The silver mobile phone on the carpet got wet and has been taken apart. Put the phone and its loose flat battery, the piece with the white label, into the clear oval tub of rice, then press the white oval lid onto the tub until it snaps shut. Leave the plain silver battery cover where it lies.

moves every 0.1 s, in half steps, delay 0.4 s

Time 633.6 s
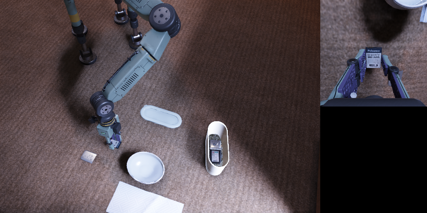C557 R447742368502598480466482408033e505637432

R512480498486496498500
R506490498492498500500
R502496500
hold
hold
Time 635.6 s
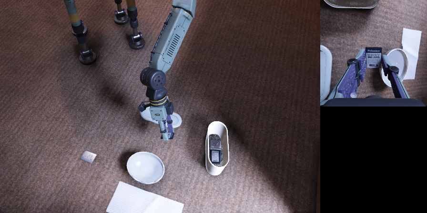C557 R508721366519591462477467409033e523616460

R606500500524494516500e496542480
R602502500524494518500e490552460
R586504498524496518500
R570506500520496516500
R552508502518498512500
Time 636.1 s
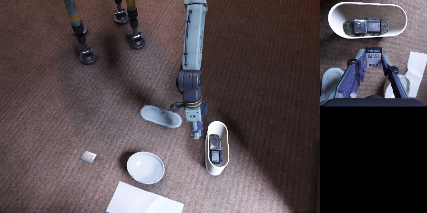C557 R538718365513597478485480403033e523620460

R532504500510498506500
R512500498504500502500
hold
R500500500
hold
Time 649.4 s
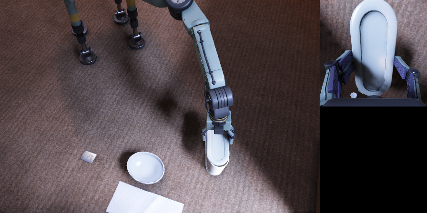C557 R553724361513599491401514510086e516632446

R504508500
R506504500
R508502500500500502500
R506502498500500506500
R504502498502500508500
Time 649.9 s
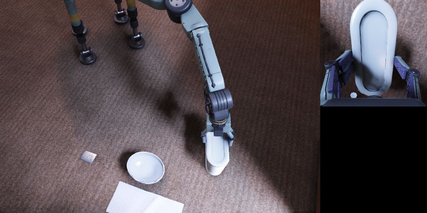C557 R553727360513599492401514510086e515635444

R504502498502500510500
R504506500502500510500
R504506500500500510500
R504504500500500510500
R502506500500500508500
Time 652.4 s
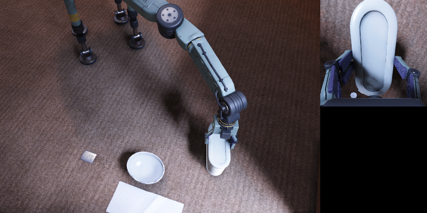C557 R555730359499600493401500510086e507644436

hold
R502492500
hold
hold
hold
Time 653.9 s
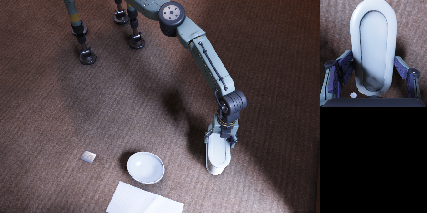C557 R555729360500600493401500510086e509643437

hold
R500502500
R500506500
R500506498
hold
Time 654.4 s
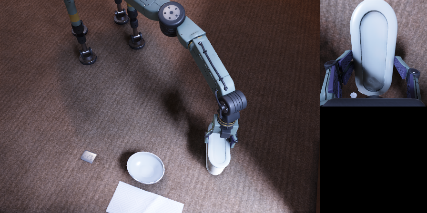C557 R555729360500600493401500510086e509643437

hold
hold
R500502500500500500520
hold
hold
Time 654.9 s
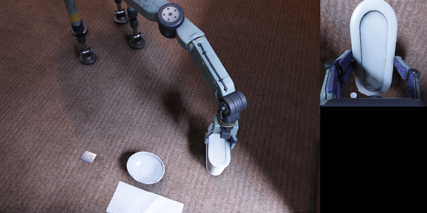C557 R555730360499600493401500510086e508644437

hold
R500500502
hold
R500492500500500500514
R498470500e516472512
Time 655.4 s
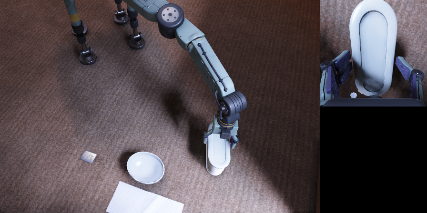C557 R555730360499600493401500510102e508644436

R498448502498500496500e534446534
R496442508492498490500e552428564
R490448514486498486500
R486452518484500484500
R482448520480500480500
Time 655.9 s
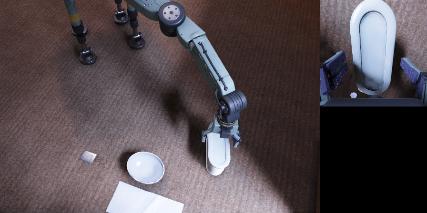C557 R555726360500600493401501510117e512638440

R480446522478500478500e524414572
R478448524478500478500
R480456522482500480500
R484468518486500486500
R488480510490500490500e504482526
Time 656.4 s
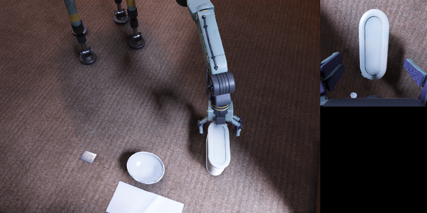C557 R552712364516596478402519508120e523617461

R494492504e504498514
hold
hold
hold
hold
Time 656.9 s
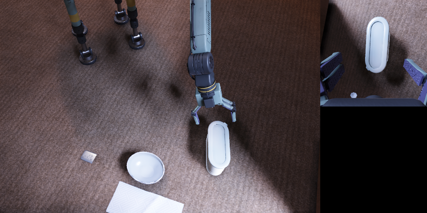C557 R548703368530589465406534504120e524606470

hold
hold
hold
hold
hold
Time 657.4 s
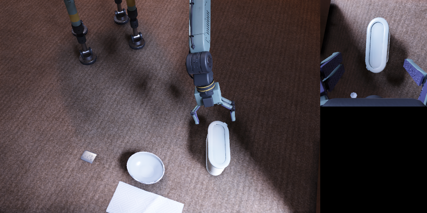C557 R548703368530589465406534504120e524606470

hold
hold
hold
hold
hold
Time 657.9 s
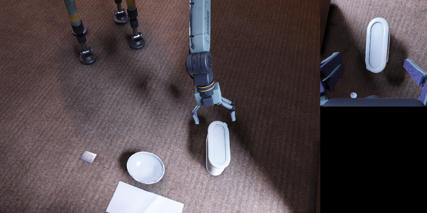C557 R548703368530589465406533504120e524606470

hold
hold
hold
hold
hold
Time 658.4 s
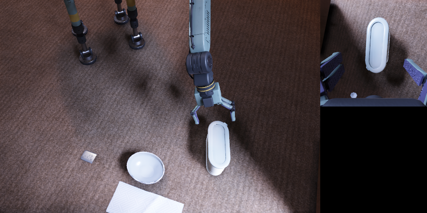C557 R548703368530589465406533504120e524606470

done
